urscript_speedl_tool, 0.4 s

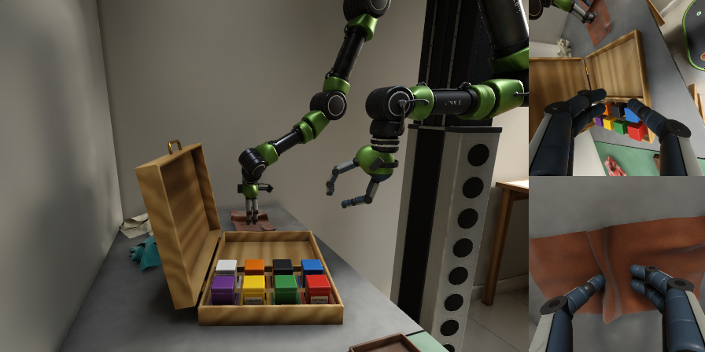R -54 383 981, -1 100 -1, 19 0 -98, 33, tips 0 -25 144, 12 26 146, -12 26 146. L 183 197 653, -61 76 23, 72 65 -25, 30, tips 0 24 145, 12 -23 146, -12 -23 147. Base. Camera 399, 0 22 98, 100 0 0

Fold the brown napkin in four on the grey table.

speedl(in_tool([0.001, 0.000, 0.001, 0.00, 0.00, 0.00]), a=5) # right
rq_move(245) # right
set_thumb([0.000, 0.028, -0.008]) # right
set_index([0.000, -0.023, -0.004]) # right
set_middle([0.000, -0.026, -0.004]) # right
speedl(in_tool([0.000, 0.000, 0.001, 0.00, 0.00, 0.00]), a=5) # left
rq_move(195) # left
set_thumb([0.000, 0.000, 0.000]) # left
set_index([0.000, 0.000, 0.000]) # left
set_middle([0.000, 0.000, 0.000]) # left
set_base([0.000, 0.000, 0.000])
